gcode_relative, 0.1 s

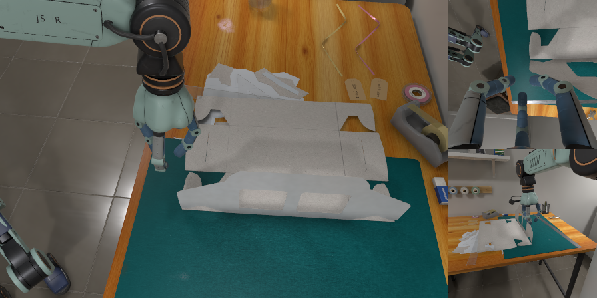R 391 476 176, 5 -15 -99, 97 25 1, 29, tips 0 -23 147, 19 11 146, -20 12 147. Camera 748 318 720, -45 36 -82, 63 78 0

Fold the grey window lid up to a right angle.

G91 G1 X-0.4 Y0.6 Z3.3 A0.0 B0.0 C0.0 S28.9
